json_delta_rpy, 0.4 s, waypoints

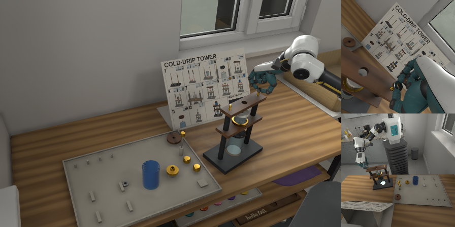R 451 -403 267, 0 0 -100, 98 -21 0, 7, tips 17 31 107, 18 62 108, 6 45 63, -10 43 56, -22 41 51. Base. Camera 137 508 825, 50 -63 -60, -77 -64 4

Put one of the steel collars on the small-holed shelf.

{"arm": {"position": {"x": 0.0, "y": 0.0, "z": -10.0}, "rotation": {"roll": -0.1, "pitch": 0.0, "yaw": 0.0}, "grip": 0.00, "thumb": {"thumb_x": 0.9, "thumb_y": 4.9, "thumb_z": -2.3}, "index": {"index_x": 1.2, "index_y": -6.4, "index_z": -3.0}, "middle": {"middle_x": 0.0, "middle_y": 0.1, "middle_z": 0.0}, "ring": {"ring_x": -0.1, "ring_y": 0.2, "ring_z": -0.1}, "little": {"little_x": 0.7, "little_y": -0.8, "little_z": 0.5}}, "base": {"forward": -0.4, "left": -0.5, "turn_left": -0.1}}
